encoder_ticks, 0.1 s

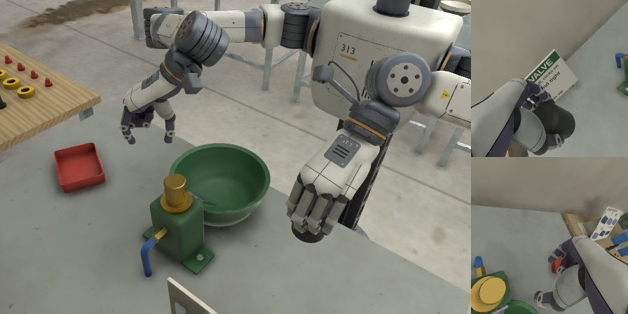R joints 92 42 -73 102 56 -116 94, 582 -248 1049, 0 -1 -100, 67 -74 1, 35, tips 15 12 125, 15 81 125, 6 43 74, -10 41 66, -21 39 60. L joints 105 38 -85 105 74 -80 58, 569 97 1072, 0 -1 -100, -98 19 0, 47, tips 14 -14 124, 23 -76 126, 4 -77 126, -12 -69 122, -28 -70 110. Torso joints 629. Base. Camera 962 214 1508, -63 -42 -65, -59 81 5
3096,2523,1218,3206,2687,734,3114,35,15,12,125,15,81,125,6,43,74,-10,41,66,-21,39,60,3244,2481,1082,3247,2891,1135,2713,47,14,-14,124,23,-76,126,4,-77,126,-12,-69,122,-28,-70,110,629,0,0,2048

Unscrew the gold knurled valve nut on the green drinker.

3154,2437,1125,3148,2740,738,3230,36,15,12,125,15,82,125,6,43,74,-10,41,66,-21,39,60,3249,2504,1082,3256,2897,1125,2706,32,16,-40,119,21,-60,123,4,-65,123,-12,-68,122,-28,-70,110,627,0,0,2048
